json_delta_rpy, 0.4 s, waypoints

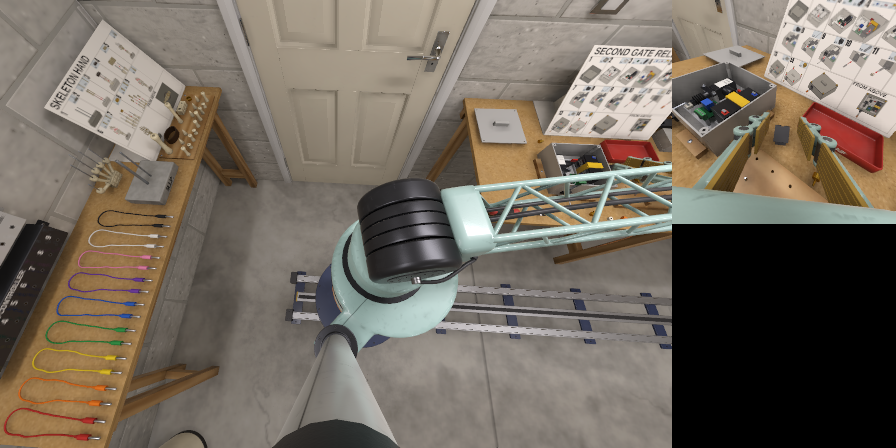R -369 -946 884, 78 -26 -56, -32 -95 0, 56. Base. Head -45 69. Camera 19 170 1627, 26 -26 -93, -71 -71 0

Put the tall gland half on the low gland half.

{"arm": {"position": {"x": -0.7, "y": 0.8, "z": -36.0}, "rotation": {"roll": 0.2, "pitch": 0.3, "yaw": 1.4}, "grip": 0.27}, "base": {"forward": 0.1, "left": 0.0, "turn_left": 0.0}}
